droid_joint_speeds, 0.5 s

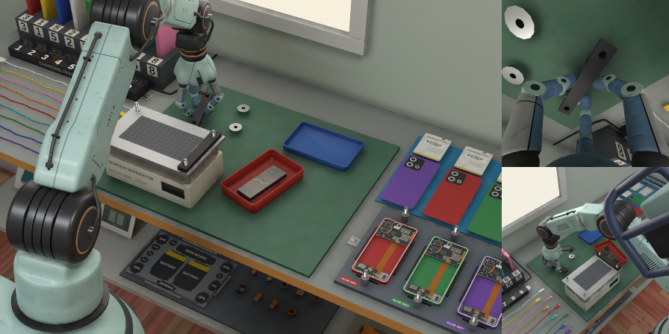R joints -14 43 74 -3 53 -91, 571 144 35, 1 0 -100, -29 96 0, 26, tips 0 -23 147, 16 10 146, -17 11 145. Torso joints 236. Base. Camera -679 -787 1222, 63 40 -66, 52 -85 -2

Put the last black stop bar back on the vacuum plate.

[-0.02, -0.14, 0.05, 0.00, 0.09, 0.03, 0.92, 0.000, 0.000, 0.000, 0.002, -0.001, 0.002, 0.000, 0.000, 0.000, 0.000, 0.000, 0.000, 0.000]
